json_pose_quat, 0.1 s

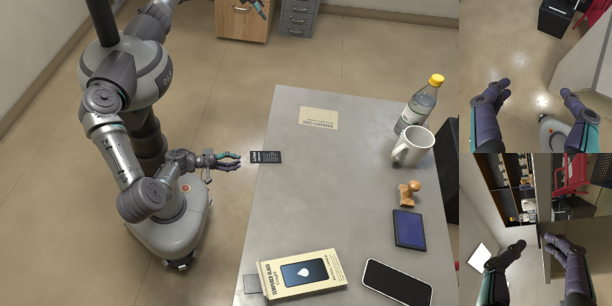R 341 -116 866, 97 25 0, -1 3 -100, 22, tips 0 -17 96, 8 16 97, -8 16 97. L 319 422 1013, 55 20 -81, 34 -94 0, 60, tips 0 36 96, 8 -35 97, -8 -35 97. Camera 438 -677 1654, -12 59 -80, 98 21 0
{"right": {"position": [0.341, -0.116, 0.866], "rotation": [0.565, -0.551, 0.444, -0.424], "gripper": 0.022, "thumb": [0.000, -0.017, 0.096], "index": [0.008, 0.016, 0.097], "middle": [-0.008, 0.016, 0.097]}, "left": {"position": [0.319, 0.422, 1.013], "rotation": [0.054, -0.937, -0.163, -0.304], "gripper": 0.060, "thumb": [0.000, 0.036, 0.096], "index": [0.008, -0.035, 0.097], "middle": [-0.008, -0.035, 0.097]}}

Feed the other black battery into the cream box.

{"right": {"position": [0.341, -0.098, 0.864], "rotation": [0.548, -0.549, 0.446, -0.446], "gripper": 0.021}, "left": {"thumb": [0.000, 0.035, 0.096]}}
